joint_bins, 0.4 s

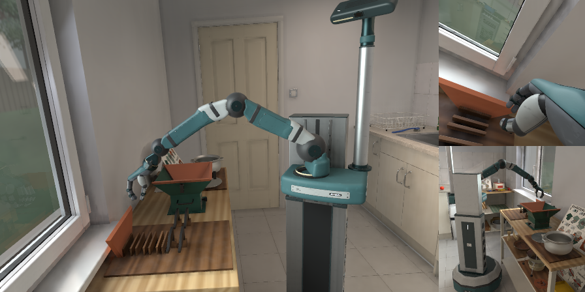R joints 65 51 71 22 16, 388 -644 211, 16 7 -99, 21 -98 -4, 23, tips 15 28 124, 21 66 125, 4 66 125. Torso joints 704. Base. Camera 1157 203 668, -85 -48 -23, -48 88 -6

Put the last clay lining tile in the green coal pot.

113 169 67 138 85 63 128 128 128 128 128 128 128 128 128 128 128 128 128
